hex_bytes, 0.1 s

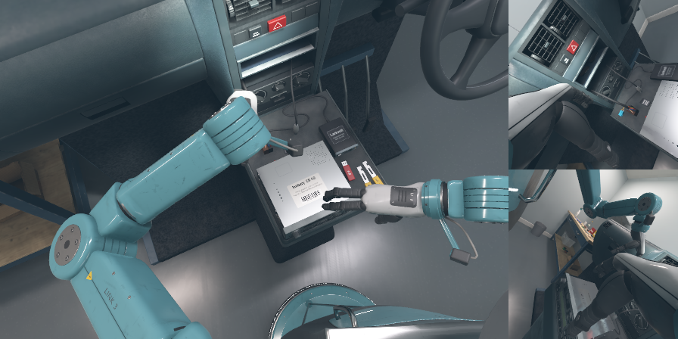R 149 657 171, -37 93 8, -90 -38 21, 96, tips 15 -12 123, 21 106 124, 4 106 125. L -62 583 314, -12 99 -1, 3 -1 -100, 96, tips 15 12 123, 21 -106 124, 4 -106 125. Base. Camera 804, -7 93 37, 100 7 0

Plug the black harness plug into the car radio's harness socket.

7FF7D486D80080080000080080080080080080080080080080D7FE874800800800000800800800800800800800800800800800800
